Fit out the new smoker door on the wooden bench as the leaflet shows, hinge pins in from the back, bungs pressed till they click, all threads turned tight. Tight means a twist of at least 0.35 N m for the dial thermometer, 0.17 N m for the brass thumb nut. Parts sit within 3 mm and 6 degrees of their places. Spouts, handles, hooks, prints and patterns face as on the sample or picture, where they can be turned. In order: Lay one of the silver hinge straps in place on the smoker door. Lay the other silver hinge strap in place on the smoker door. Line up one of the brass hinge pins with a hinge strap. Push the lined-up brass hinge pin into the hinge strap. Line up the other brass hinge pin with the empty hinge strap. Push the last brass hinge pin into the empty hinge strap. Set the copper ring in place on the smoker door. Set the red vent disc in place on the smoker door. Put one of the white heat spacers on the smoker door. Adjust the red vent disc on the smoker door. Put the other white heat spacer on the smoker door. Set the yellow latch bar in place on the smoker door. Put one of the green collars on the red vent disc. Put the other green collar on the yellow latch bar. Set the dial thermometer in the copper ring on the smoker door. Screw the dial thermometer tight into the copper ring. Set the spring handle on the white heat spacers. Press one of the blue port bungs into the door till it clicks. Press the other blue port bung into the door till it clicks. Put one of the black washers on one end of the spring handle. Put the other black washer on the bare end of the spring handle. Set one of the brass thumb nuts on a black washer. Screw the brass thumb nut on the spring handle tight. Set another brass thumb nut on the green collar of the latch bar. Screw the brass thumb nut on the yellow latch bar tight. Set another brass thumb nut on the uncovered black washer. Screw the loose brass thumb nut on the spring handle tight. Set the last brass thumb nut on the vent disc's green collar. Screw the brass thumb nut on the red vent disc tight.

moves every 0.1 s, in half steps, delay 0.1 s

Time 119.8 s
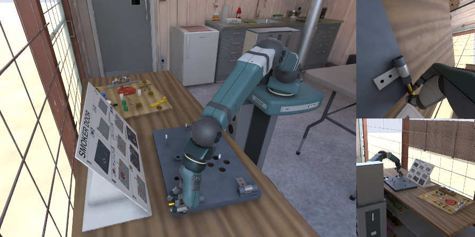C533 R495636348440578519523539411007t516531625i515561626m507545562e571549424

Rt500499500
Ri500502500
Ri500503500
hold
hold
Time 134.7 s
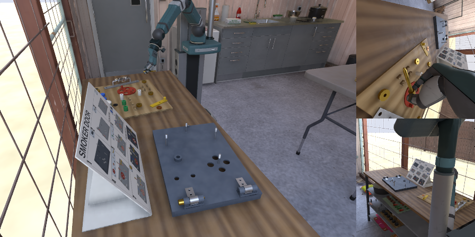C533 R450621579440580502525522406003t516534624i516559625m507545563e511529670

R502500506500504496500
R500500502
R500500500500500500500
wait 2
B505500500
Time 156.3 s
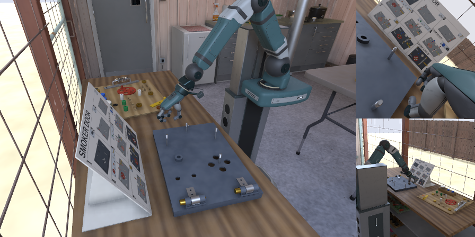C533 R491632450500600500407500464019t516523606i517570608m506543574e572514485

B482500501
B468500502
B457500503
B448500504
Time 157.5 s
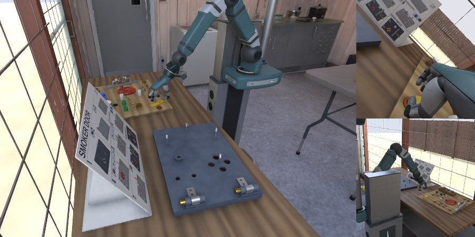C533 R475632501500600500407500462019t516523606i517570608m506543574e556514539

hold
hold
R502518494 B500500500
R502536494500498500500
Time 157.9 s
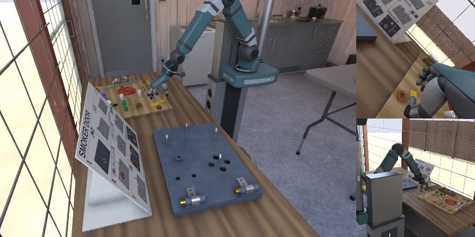C533 R475632503500600500408500462019t516523606i517570608m506543574e554515540

R502550496
R504556492500498500500
R504544494
R500526498
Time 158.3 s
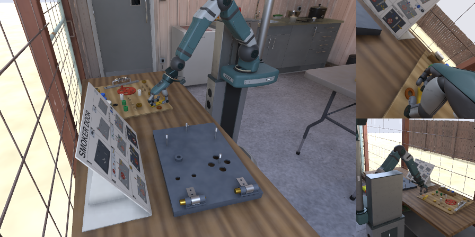C533 R475642502501600500408501461019t516523606i517570608m506543574e550519538

R500512500
hold
hold
Rt501505500i500496501
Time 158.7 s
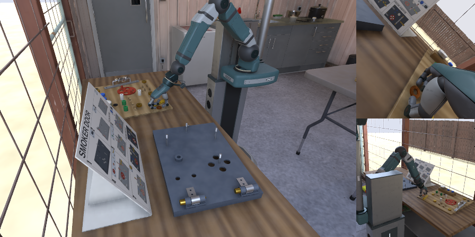C533 R475645502500600500408500461019t516523606i517570607m506543574e548521537

hold
Ri501495500
Ri501495500
Rt500498500i500499500
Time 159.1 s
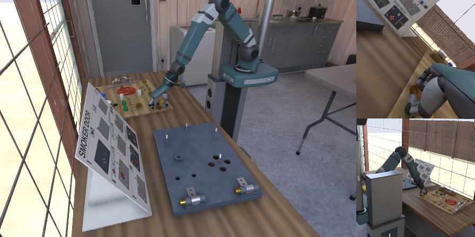C533 R475645502500600500408500461013t517527607i518566608m506543574e548521537

Rt500501499i500497499m500500499
Rt500504498i500496498m501500497
Rt501505498i501495498
Rt501507498i501494498m500500497
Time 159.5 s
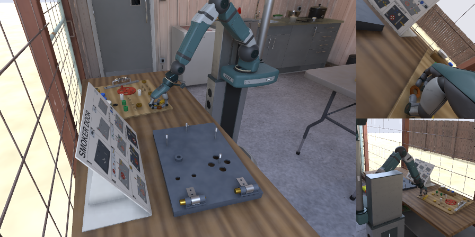C533 R475645502500600500408500461013t517527606i517566607m506543572e548521537

Ri501493498m500500497
Rm500500497
Rm500500497
hold
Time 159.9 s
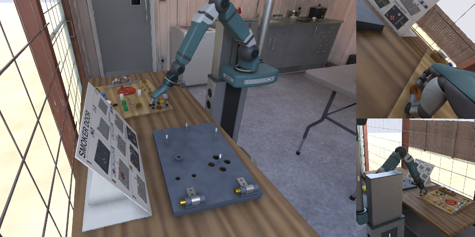C533 R475645502500600500408500461013t517527607i517566608m506544568e548521537

R500500500m500500497
R500492502
R500478502m500500497
R500450498
R502426490500498500500
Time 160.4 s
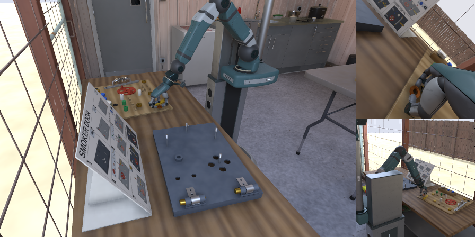C533 R475642502500600500408500461013t517527607i517566608m506544564e551518538

R504410476500494500500t500507497m500501499
R509408462500492500500
R515430438500488500500
R519456414500484500500
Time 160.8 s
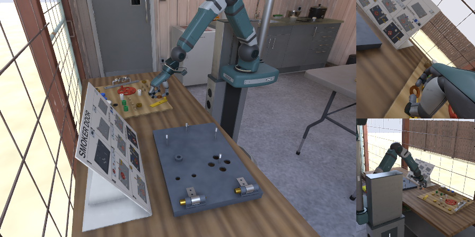C533 R477623496500600500410500456013t517527607i517566608m506544563e561511540

R524480400500480500500
R526494396500480500500
R528500394500480500500
R528500392500482500500
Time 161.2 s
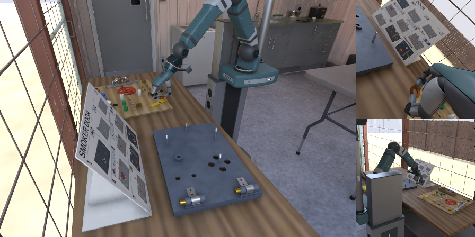C533 R481619477500600501417500445013t517527607i517566608m506545563e562513534

R528500392498482500500
R528500392498482500500
R528500392500484500500
R528500394500484500500
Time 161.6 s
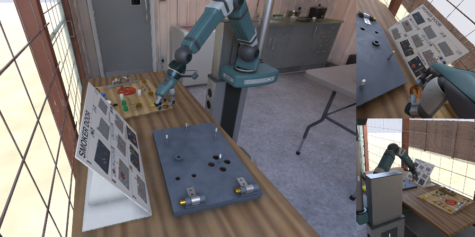C533 R487619451500600501426501432013t517527607i517566608m506545563e560519522

R528502394498484500500
R528504394498486500500
R528512396498486500500
R528520396498486502500
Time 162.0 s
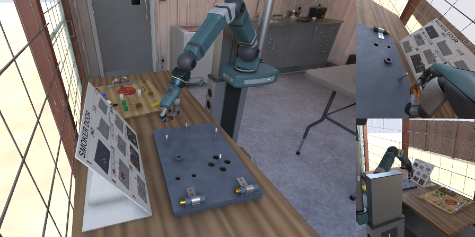C533 R492619431501600501434501425013t517527607i517566608m506545563e560525513

R526530400498486502500
R524540404500488500500
R521546414500490500500
R519546428498492500500
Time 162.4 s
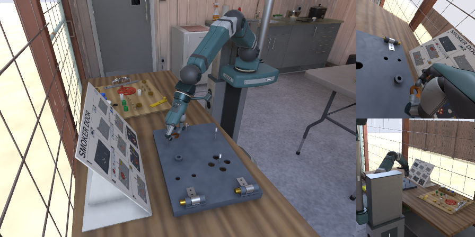C533 R498627407501600501443501418013t517527607i517566608m506545563e558544498

R515534450
R509522470498496500500
R504510486
hold
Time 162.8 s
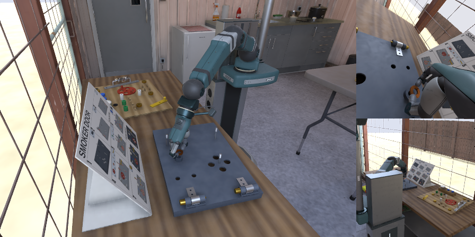C533 R500634398501600501446501416013t517527607i517566608m506545563e558552494

R500500500
hold
hold
R500508502
R500518502
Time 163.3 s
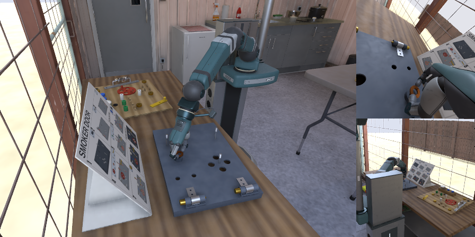C533 R501634397500600500446500416013t517527607i517566608m506545563e558552493

R498520502500500500500
R498514502t501505497i501495498
R500506502t500502499i500498499
Rt500499500i500501500
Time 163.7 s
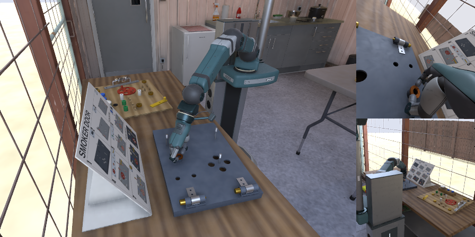C533 R500638397500600500446500416013t517527607i517566608m506545563e558554493

Rt499496501i499503500
hold
Rt500498500i500503500m500500502
Rt500500499i500501500m500499506
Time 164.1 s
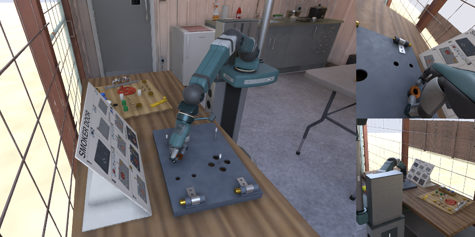C533 R500638398500600500446500416018t517524608i517568608m506545563e558554493

Rt500501499m500498507
Rm500499507
Rm500500505
hold
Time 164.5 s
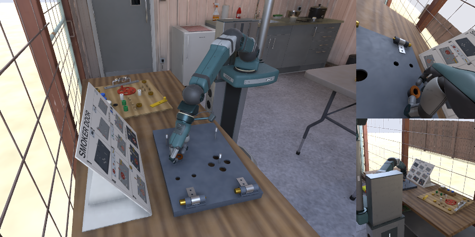C533 R500638398500600500446500416017t517524607i517569608m506543570e558554493

R500496500m500501502
R500482500
R498462502t499495500i499505500
R494434516500502500500
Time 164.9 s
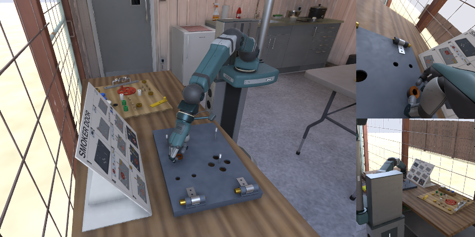C533 R500635398500600500446500416018t517524607i517569608m506544574e558552494

R485418532500504500500t500496500
R473430556500508500500
R463456575500512500500
R456480587500514500500
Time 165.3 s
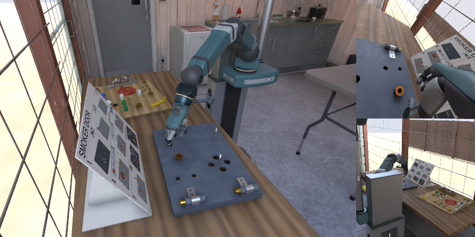C533 R496621407500600500442500419025t516519607i516574608m506544574e558538502

R454494593502514500500
R452500595502514500500
R450500595502516500500
R450500595502516500500
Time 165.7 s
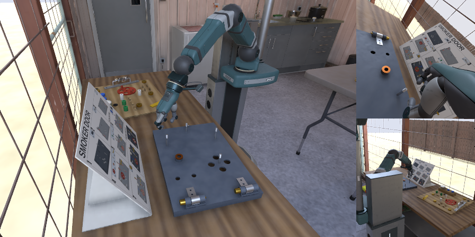C533 R487619424500600500434500425025t517519607i516574608m506544574e557531510

R450500595500516500500
R450498597500516500500
R450500597502516500500
R450500597502516500500
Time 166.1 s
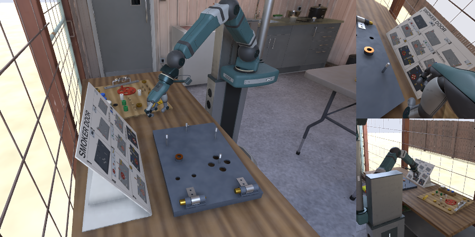C533 R476619448500600500424500435025t517519607i516574608m506544574e554524521

R452500597500518500500
R452500597500518500500
R450500597502518500500
R450500597502518500500
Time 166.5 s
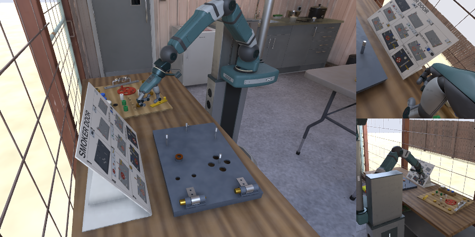C533 R467619466500600500417500444025t517519607i516574608m506544574e552522527

R450500597500518500500
R452500597500518500500
R452500597502518500500
R450500597502518500500
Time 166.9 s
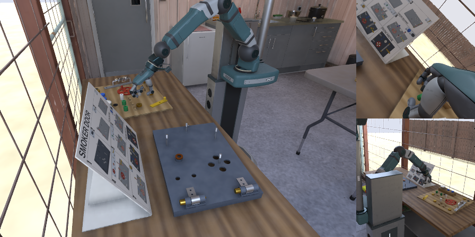C533 R455619489500600501409500458025t517519607i516574608m506544574e548521537

R450500597500518500500
R452500599500518500500
R452500599502518500500
R452500597502516502500
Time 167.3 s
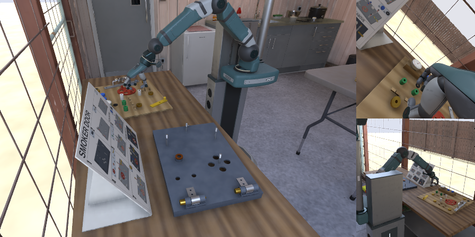C533 R445619510500600501404501471025t517519607i516574608m506544574e544523544

R452502597500516502500
R454508597500518500500
R454516597500516500500
R454526595502516500500
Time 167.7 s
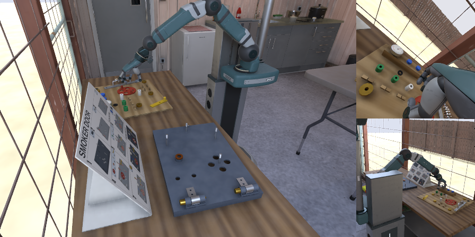C533 R436620528500600501402500482025t517519607i516574608m506544574e540525550

R456534591500514500500
R461538581500512502500
R467538569500510502500
R477530550500508500500
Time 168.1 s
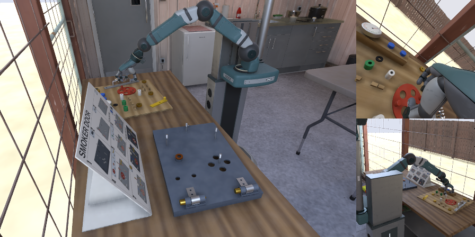C533 R425628549500600501400500494025t517519607i516574608m506544574e531535558

R487520532
R496510516500502502500
hold
hold
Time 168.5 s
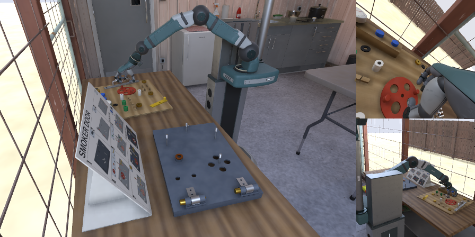C533 R423632555500600501400500497025t517519607i516574608m506544574e529538559

hold
R500516496
R500536494
R500552494
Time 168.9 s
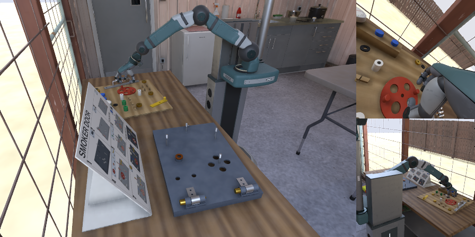C533 R423634555500600501400500497025t517519607i516574608m506544574e528539559

R500554496
R500544498
R500526498
R500512500
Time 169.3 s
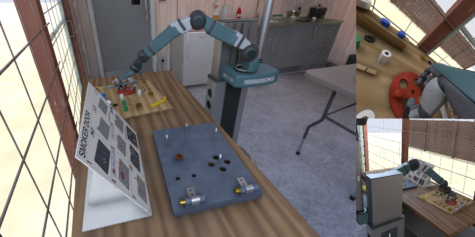C533 R423644554500600501400500497025t517519607i516574608m506544574e526544559

hold
hold
Rt500505500i500495500
hold
